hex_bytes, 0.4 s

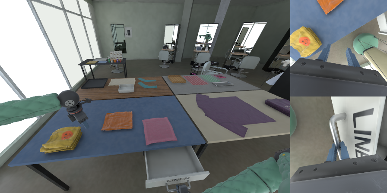R 231 905 207, -7 82 57, -10 -58 81, 14. L -381 484 415, 0 100 9, 78 6 -62, 50. Base. Head -7 33. Camera 1595, 0 55 84, 100 0 0

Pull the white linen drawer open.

7FF7967B8800800800FFF8008008008008008008BF800800800800800
